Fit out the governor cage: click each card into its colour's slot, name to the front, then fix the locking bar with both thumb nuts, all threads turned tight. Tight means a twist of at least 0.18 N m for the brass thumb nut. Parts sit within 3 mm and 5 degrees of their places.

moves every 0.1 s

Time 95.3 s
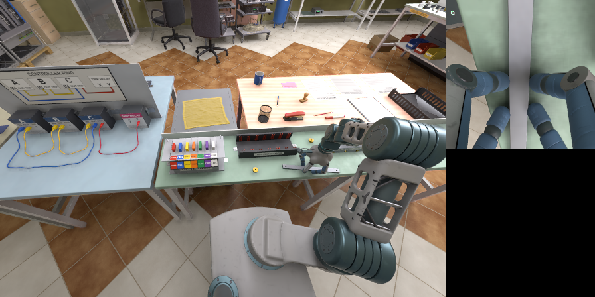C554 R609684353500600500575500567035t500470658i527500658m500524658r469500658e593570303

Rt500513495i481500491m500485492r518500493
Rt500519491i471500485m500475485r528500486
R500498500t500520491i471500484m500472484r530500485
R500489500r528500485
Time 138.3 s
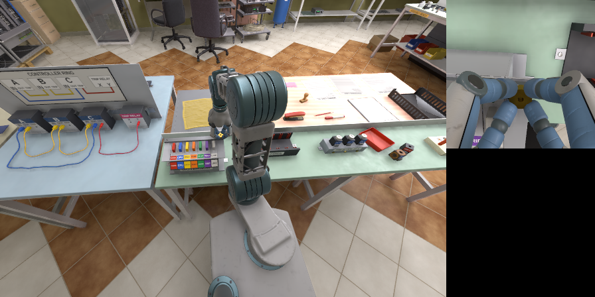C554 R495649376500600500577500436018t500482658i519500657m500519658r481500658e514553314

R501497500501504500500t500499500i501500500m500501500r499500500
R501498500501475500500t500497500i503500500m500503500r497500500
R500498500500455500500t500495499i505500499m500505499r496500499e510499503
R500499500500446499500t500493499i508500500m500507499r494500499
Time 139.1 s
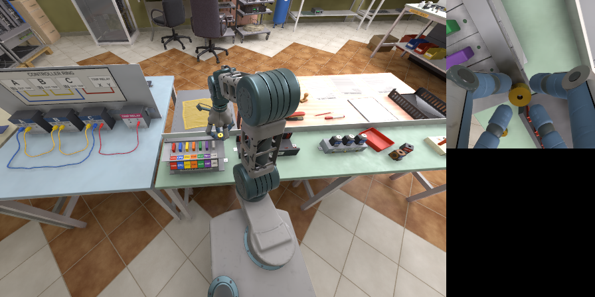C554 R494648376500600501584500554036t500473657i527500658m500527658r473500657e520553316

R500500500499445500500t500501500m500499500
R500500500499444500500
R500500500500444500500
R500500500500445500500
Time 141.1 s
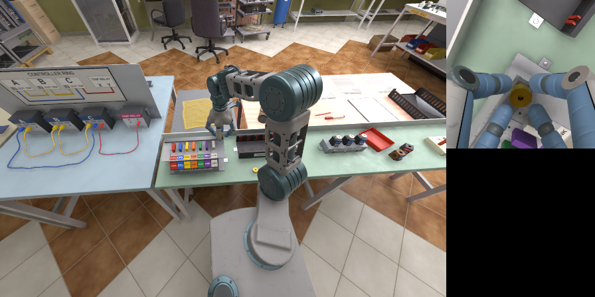C554 R495648377500600500499500400034t500474657i527500658m500527658r473500657e533555322

R500501500500448500500t500504500i495500500m500495500r504500500
R500502500500466500500
R500502500500485500500t500504500i495500500m500494500r504500500
Rt500504500i495500500m500494500r505500500
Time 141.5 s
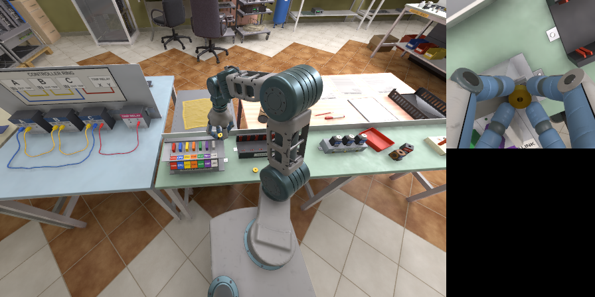C554 R495649376500600500540500408025t500478657i522500658m500522658r477500657e534555323

R500500500500499500500t500504500i495500500m500494500
Rt500499500i494500500m500500499r499500500
Rt500506497i490500495m500489494r509500495
R500501500500504500500t500512493i481500489m500479488r520500489
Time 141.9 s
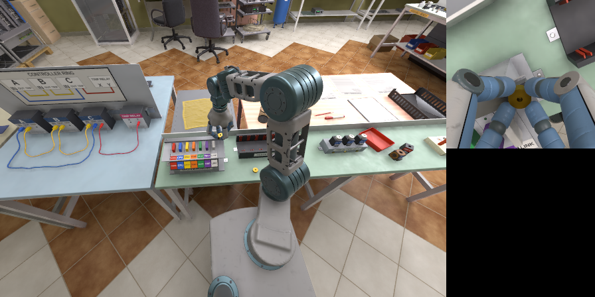C554 R495649376500600500540500408022t500479657i519500658m500520657r478500657e534555323

R500501500500523500500t500513494i481500489m500479489
R499500500500543500500t500511495i483500490r519500491
R499499500500553500500t500512494i481500489m500478488r521500489
R500499501501555500500t500514493i478500487m500476486r523500488
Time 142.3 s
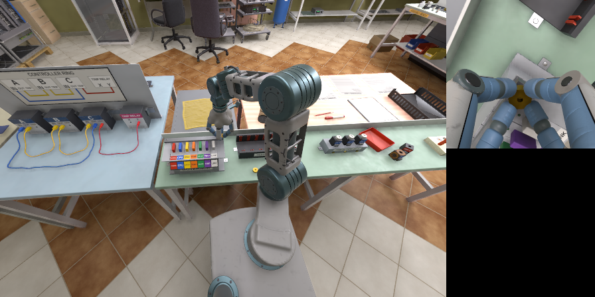C554 R495649376500600500479500402019t500481656i518500657m500519657r480500656e533555323

R500499501501556500500t500515492i475500485m500473485r525500486
R500499501500556500500
R500499501500556500500
R500499501500557500500
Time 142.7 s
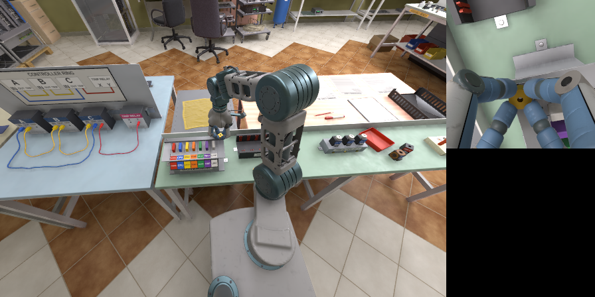C554 R494649376500600500415500447018t500481656i518500657m500518657r481500656e531554322

R500499501500557500500
R501499501500557500500e498499499
R501499501501558500500
R501499501501558500500
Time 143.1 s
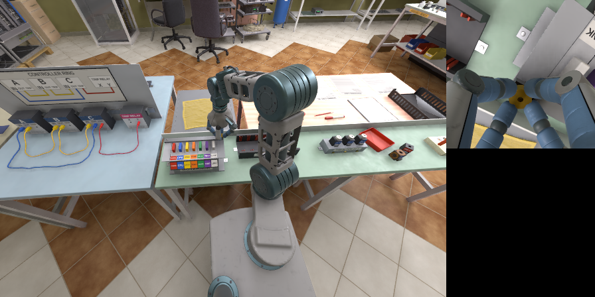C554 R494649376500600500403500524020t500480656i519500657m500519657r480500656e530554321

R501499501500559500500
R501500501499560500500
R502500500500559500500m500476485r523500487
R501500500500558500500
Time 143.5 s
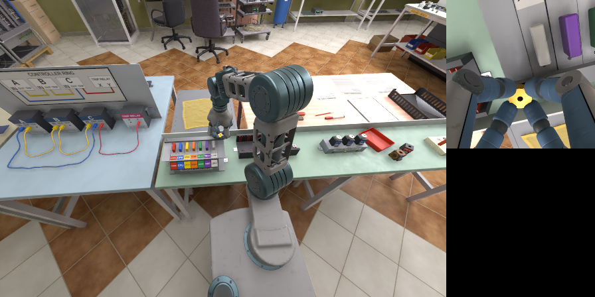C554 R494649377500600500452500588020t500480656i520500657m500519657r481500656e527553320

R501500500500558500500
R499500499500554500500i471500483m500475485r521500488
R499500499500535500500
R500500500500515500500
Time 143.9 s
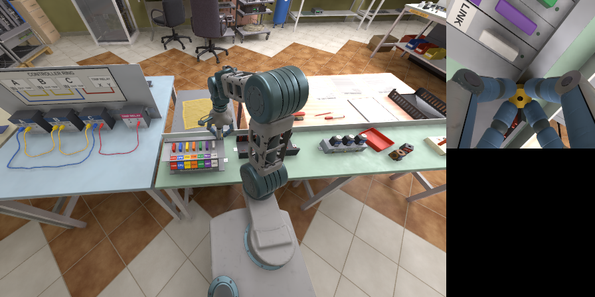C554 R494649376500600500510500600018t500481656i519500657m500518657r481500656e524553318

hold
hold
hold
Re508501503
R501500500500503500500e514502506
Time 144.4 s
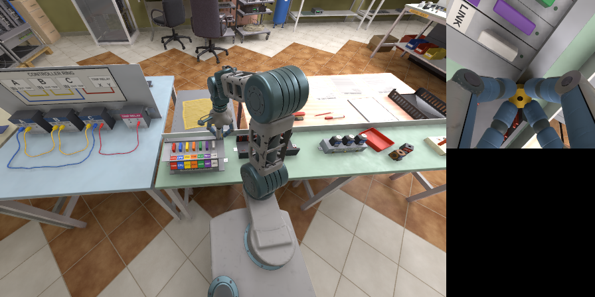C554 R495649377500600500510500599018t500481656i519500657m500518657r481500656e526553319

Re514502507
Re514502506
Re513503506
Re512503506
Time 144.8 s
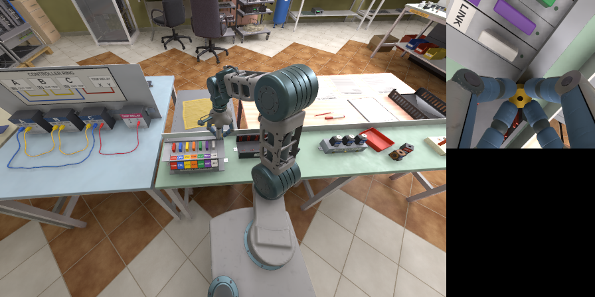C554 R494649377500600500510500600018t500481656i519500657m500518657r481500656e531554322

Re512504505
Re511505504
Re510506504
Re509506503
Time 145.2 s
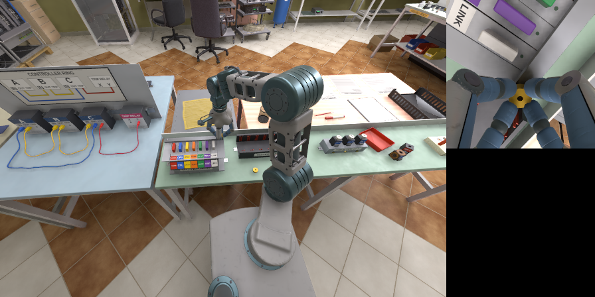C554 R495649376501600500510500600018t500481656i519500657m500518657r481500656e536556324

Rt500514493i473499483m501475485r522499487e508507503
hold
Ri473499483m501475485r522499487
Ri473499483m501475485r522499487
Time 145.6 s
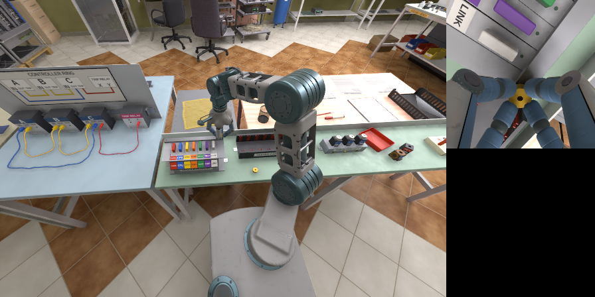C554 R494649376500600500510500600018t500480656i519500657m500518657r481500656e537558325

Ri473499483m501475485r522499487
Ri473499483m502475485r522499487
Rt500511495i479499488m501481489r517499491
Rt500504499i493500497m500493497r506500498
Rt500499500i501500500m500501500r499500500
R500499500t500497500i503500500m500503500r497500500
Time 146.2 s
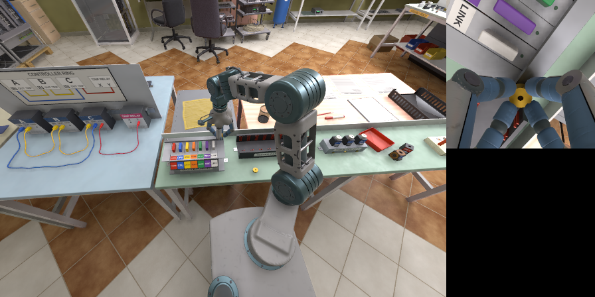C554 R495649377500600500511500599022t500479656i521500658m500520658r480500657e538558325

Rt500495500i504500500m500505500r495500500
R500500500
Rt500498500
Rt500499500i504500500m500504500r497500500
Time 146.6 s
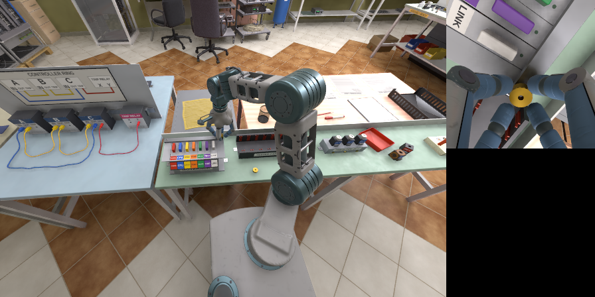C554 R495649376500600500513500599030t500475656i524500658m500524657r476500657e538558324

Rt500499501r497500501
R500498500t500498501m500503500
R500495500500499500500t500498501r498500501
R501489499500496500500
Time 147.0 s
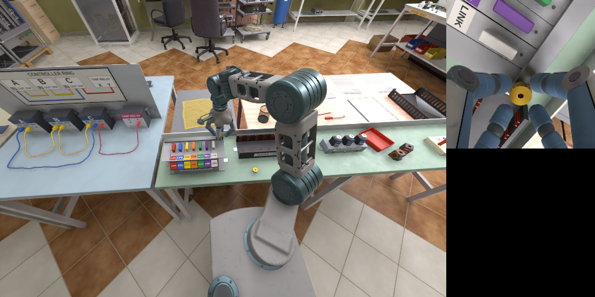C554 R495647376500600500511500599035t500473657i527500658m500527657r473500657e538558324

R504485497500491500500
R511487493500485500500r499500500
R519492488500481500500
R529496482500480500500
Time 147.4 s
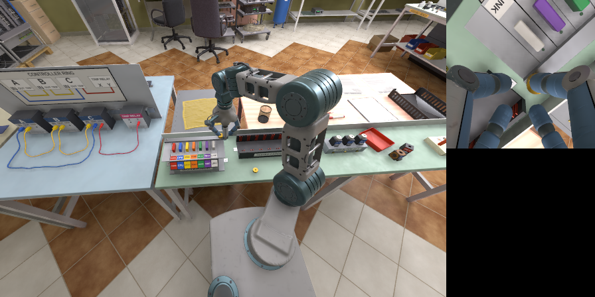C554 R501643373500600500488500599035t500473657i528500658m500527657r473500657e543556320

R539498476500480500500
R546499471499480500500
R550500468499479499500
R550500468500479499500
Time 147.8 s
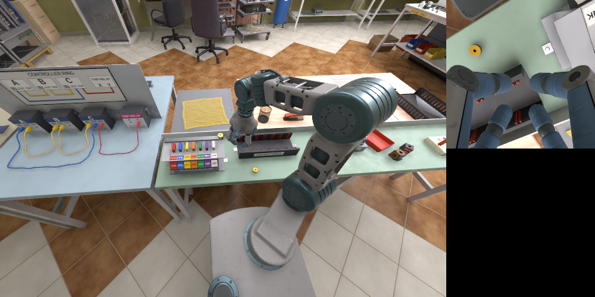C554 R521642361500600501459499591035t500473657i528500658m500527657r472500657e557552306

R547501470500480500500
R540505475499480500500
R533511480499479499500
R524520485499479499500
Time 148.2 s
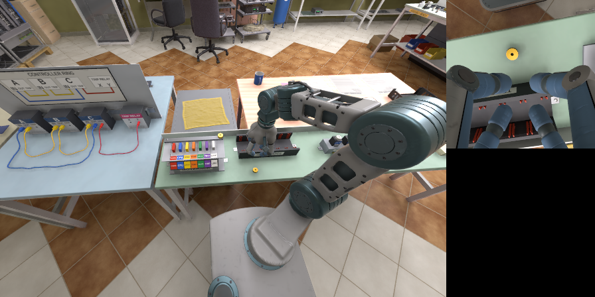C554 R537646351500600501433499574035t500473657i528500658m500527657r472500657e568552293

R516528490499481499500
R508538495500488499500
R503544499500496500500
R501545500
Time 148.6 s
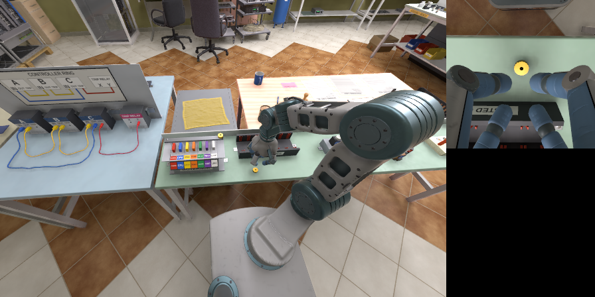C554 R541663349500600500423500564035t500473657i528500658m500527657r472500657e567552297

R500543500e488509529
R499535500e491509523
R500524499e493508516
R500512500
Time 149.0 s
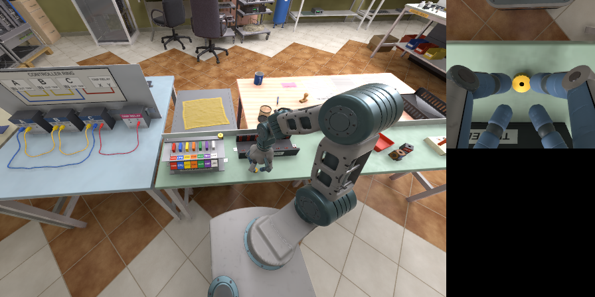C554 R541676349500600500423500564036t500473657i528500658m500527657r472500657e562555307

R500504500
hold
hold
R499505500
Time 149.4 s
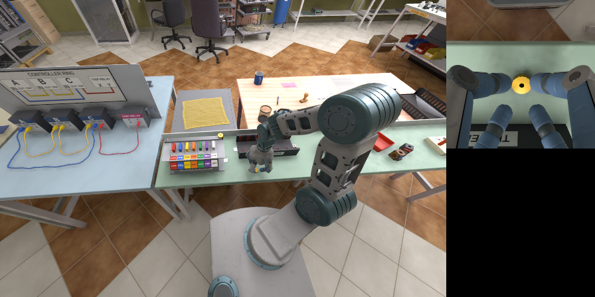C554 R541677349500600500423500564036t500473657i528500658m500527657r472500657e562556308

R499511499
R499514499
R500514500t500505500i495500500m500495500r505500500
R500513500
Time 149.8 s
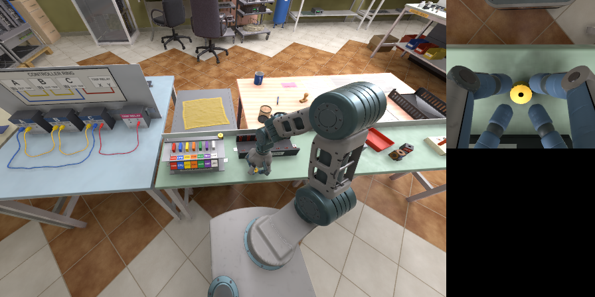C554 R540683348500600500423500564031t500475657i526500658m500526657r474500658e559557312

R500511500t500505500i495500500m500495500r505500500
R500506500t500505500i494500500m500495500r505500500
R500502500t500505500i495500500m500495500r505500500
Rt500505500i494500500m500495500r505500500
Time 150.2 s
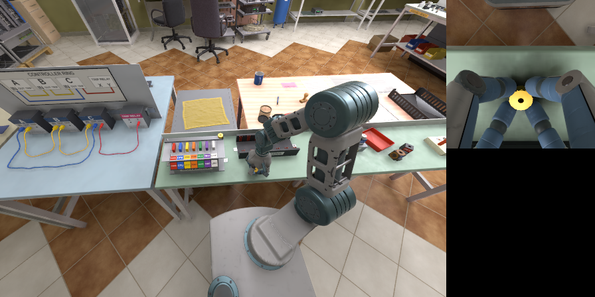C554 R540685349500600500423500564022t500480658i521500658m500521658r479500658e558558315

Rt500501499i498500499m500498499r502500499
Rt500507496i488500494m500488494r511500494
Rt500514492i478500487m500478488r521500488
Rt500518490i473500483m500473484r526500484
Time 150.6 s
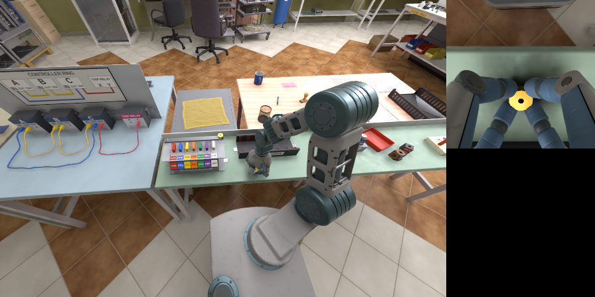C554 R540685348500600500423500564019t500482657i519500657m500520657r481500657e558558315

Rt500517491
R500498500r525500485
R500489500i474500485
R500477500
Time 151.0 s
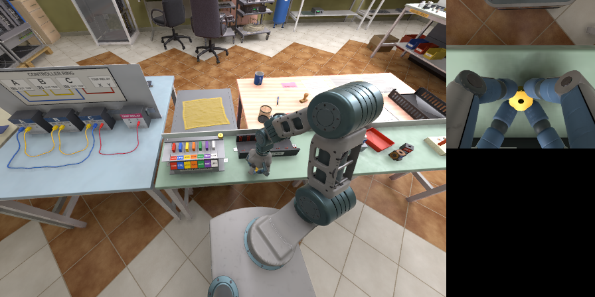C554 R540682348500600500423500564018t500482656i519500657m500519657r481500657e559558313

R499463500
R499453500500498500500
R500447500500486500500
R500445501500472500500
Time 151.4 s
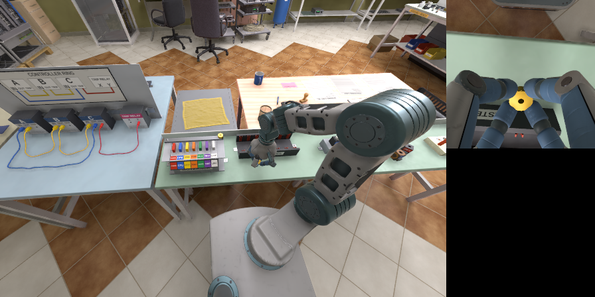C554 R540661348500600501415499553018t500482656i519500657m500519657r481500657e566553299

R500448500499466499500
R498453500499465499500
R492464502499465500500
R485474504500465500500
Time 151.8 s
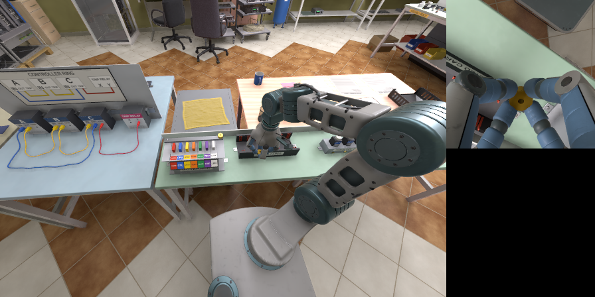C554 R538643349500600500400500504018t500482656i519500657m500519657r481500657e571552290

R475485507500465499500
R464493508500465499500
R454499510499465500500
R448500511500465500500
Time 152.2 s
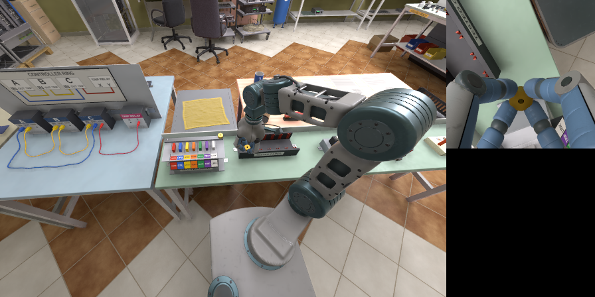C554 R522641352500600500412500453018t500482656i519500657m500519657r481500657e565552297

R446500512500465500500
R445500512500466500500
R445501512500466501500
R445501512500466501500
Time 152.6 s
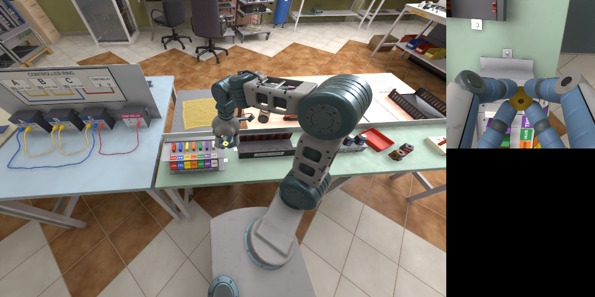C554 R498641357501600499446500416018t500482656i519500657m500519657r481500657e550553309

R446500512501466501500
R446500512501465501500
R446500512500465500500e460514522
R446500512500466500500
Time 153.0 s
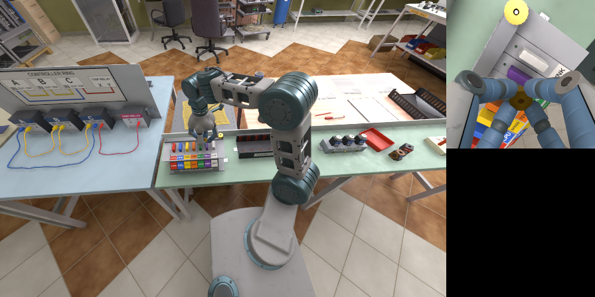C554 R474641362501600499496499400018t500482656i519500657m500519657r481500657e533558320

R446500512501466501500
R445500512501466501500
R446500512501466501500
R446500512500467501500
